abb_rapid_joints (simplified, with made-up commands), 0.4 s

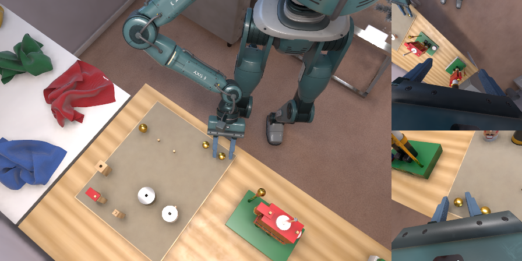R joints 42 52 -98 112 -11 -61 -80, 411 -212 801, 71 0 -71, 0 -100 0, 40. L joints 138 24 -125 65 -47 99 -150, 513 205 1315, 0 0 -100, 0 100 0, 110. Torso joints 478. Base. Camera 685 -266 1767, -34 -4 -94, -10 99 0
T_ROB_R: MoveAbsJ [41.5,52.0,-97.8,112.4,-10.8,-61.4,-79.8], v10, fine, tool0;
T_ROB_R: g_MoveTo 39.8;
T_ROB_L: MoveAbsJ [138.2,24.2,-125.5,65.1,-47.0,99.2,-149.5], v10, fine, tool0;
T_ROB_L: g_MoveTo 110.0;
Set_torso [478.3];
Set_base [0.0,0.0,0.0];

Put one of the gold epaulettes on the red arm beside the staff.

T_ROB_R: MoveAbsJ [40.5,51.0,-97.9,110.1,-12.1,-60.3,-78.7], v40, fine, tool0;
Set_base [0.0,0.1,0.0];
